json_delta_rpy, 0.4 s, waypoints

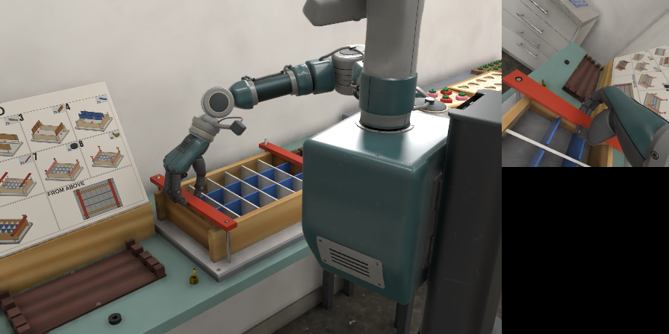R 527 -33 104, 0 -1 -100, 19 98 -1, 24, tips 15 25 124, 24 64 125, 7 65 125, -10 43 56, -22 42 51. Base. Camera -253 630 660, 60 -67 -43, -76 -65 -3

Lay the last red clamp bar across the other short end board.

{"arm": {"position": {"x": 0.0, "y": -0.4, "z": -3.2}, "rotation": {"roll": 0.6, "pitch": 0.3, "yaw": 0.0}, "grip": 0.10, "thumb": {"thumb_x": 0.8, "thumb_y": 9.1, "thumb_z": -1.7}, "index": {"index_x": -0.8, "index_y": -5.4, "index_z": -1.5}, "middle": {"middle_x": -0.5, "middle_y": -2.7, "middle_z": -1.0}, "ring": {"ring_x": -0.1, "ring_y": 0.3, "ring_z": -0.1}, "little": {"little_x": 0.4, "little_y": 0.0, "little_z": -0.1}}, "base": {"forward": 0.0, "left": 0.1, "turn_left": 0.0}}
